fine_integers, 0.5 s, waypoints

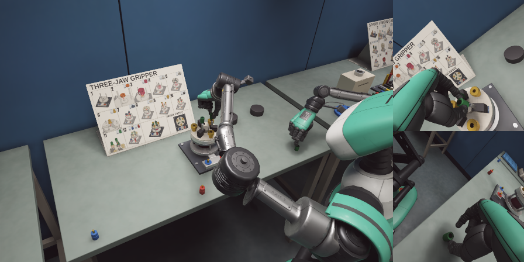R 361 -280 51, 0 0 -100, 13 99 0, 16, tips 15 25 124, 15 69 126, 6 44 74, -10 40 66, -21 39 60. L 640 -21 197, 1 -2 -100, -93 37 -2, 3, tips 16 -34 124, 16 -59 126, 6 -44 67, -10 -42 59, -21 -41 53. Base. Camera 107 734 840, 49 -61 -62, -77 -64 2
36130,-27970,5113,2001,31344,44,1601,1507,2520,12442,1471,6888,12587,647,4355,7362,-975,4026,6562,-2136,3863,5983,64014,-2129,19731,17656,-25920,415,262,1623,-3413,12397,1596,-5928,12580,629,-4422,6678,-1023,-4172,5873,-2135,-4056,5347,0,0,0

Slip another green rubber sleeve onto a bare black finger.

36138,-27867,5140,2028,31345,37,1514,1548,2564,12441,1546,6813,12583,638,4327,7299,-982,4038,6538,-2099,3912,5949,63894,-2580,18956,17646,-25944,500,55,1636,-3965,12263,1632,-5403,12373,621,-4414,6657,-953,-4114,5928,-2088,-4048,5346,117,60,-7
